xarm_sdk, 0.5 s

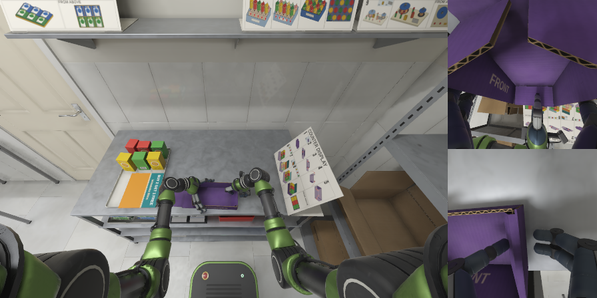R 500 -73 869, 4 10 -99, -3 -99 -10, 33, tips 0 -27 130, 12 24 131, -12 24 131. L 481 84 892, -19 -69 -70, 96 -27 0, 126, tips 0 94 133, 12 -90 137, -12 -80 143. Base. Head 0 50. Camera 109 1 1748, 64 0 -77, 0 -100 0
right.set_servo_cartesian([500.4, -72.6, 868.6, -174.4, -1.9, -2.0])
right.set_gripper_position(226)
right.move_thumb(0.0, -26.6, 130.1)
right.move_index(11.5, 24.0, 130.8)
right.move_middle(-11.5, 23.9, 130.7)
left.set_servo_cartesian([480.8, 84.0, 892.2, 179.9, 45.6, 74.4])
left.set_gripper_position(850)
left.move_thumb(0.0, 93.6, 132.8)
left.move_index(11.5, -90.1, 136.7)
left.move_middle(-11.5, -80.1, 142.8)
base.move(0.0, 0.0, 0.0)
head.move(0.0, 50.4)

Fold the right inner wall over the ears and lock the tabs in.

right.set_servo_cartesian([500.5, -76.0, 856.1, -183.8, -2.1, -2.2])
right.set_gripper_position(207)
right.move_thumb(0.0, -23.4, 129.0)
right.move_index(11.5, 24.3, 130.9)
right.move_middle(-11.5, 24.2, 130.9)
left.set_servo_cartesian([480.4, 83.1, 891.3, 180.2, 45.7, 74.4])
left.move_thumb(0.0, 92.9, 133.3)
left.move_index(11.5, -89.1, 137.3)
left.move_middle(-11.5, -79.7, 142.8)
